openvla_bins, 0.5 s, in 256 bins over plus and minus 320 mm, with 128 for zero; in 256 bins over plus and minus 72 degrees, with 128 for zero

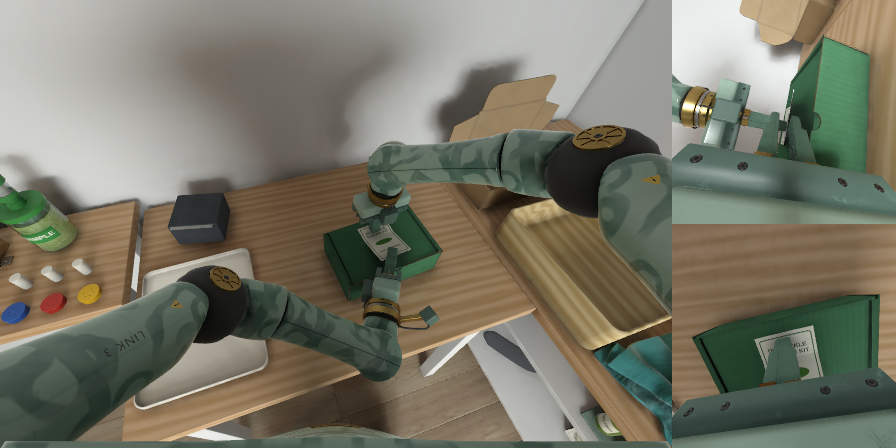R 91 7 712, -4 54 84, 92 -30 24, 0. L 120 70 646, 25 -71 66, 4 69 72, 14. Base. Head 0 52. Camera 653, 0 -62 -78

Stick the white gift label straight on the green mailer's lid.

128 128 128 128 128 128 0 123 139 111 128 128 128 33 128 128 128 128 128
